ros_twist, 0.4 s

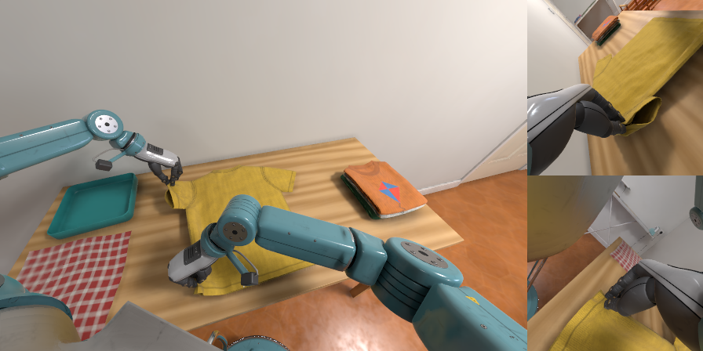R 233 217 56, -6 8 -100, -57 81 10, 0, tips 16 39 125, 22 51 126, 4 44 123. L 441 440 90, -7 8 -99, -63 77 11, 0, tips 15 -39 126, 22 -50 126, 4 -49 125. Base. Head 20 46. Camera 167 28 527, 66 24 -72, 34 -94 0

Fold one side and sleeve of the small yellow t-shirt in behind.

right_twist: {linear: {x: 0.022, y: -0.031, z: 0.021}, angular: {x: 0.14, y: 0.08, z: 0.02}}
right_gripper: {position: 0.000}
right_thumb: {thumb_x: 0.000, thumb_y: 0.000, thumb_z: 0.000}
right_index: {index_x: 0.000, index_y: 0.000, index_z: 0.000}
right_middle: {middle_x: 0.000, middle_y: 0.000, middle_z: 0.000}
left_twist: {linear: {x: 0.058, y: -0.076, z: 0.058}, angular: {x: 0.12, y: 0.11, z: 0.00}}
left_gripper: {position: 0.000}
left_thumb: {thumb_x: 0.000, thumb_y: 0.000, thumb_z: 0.000}
left_index: {index_x: 0.000, index_y: 0.000, index_z: 0.000}
left_middle: {middle_x: 0.000, middle_y: 0.000, middle_z: 0.000}
cmd_vel: {linear: {x: 0.000, y: 0.000}, angular: {z: 0.000}}
head: {pan: 0.00, tilt: 0.00}
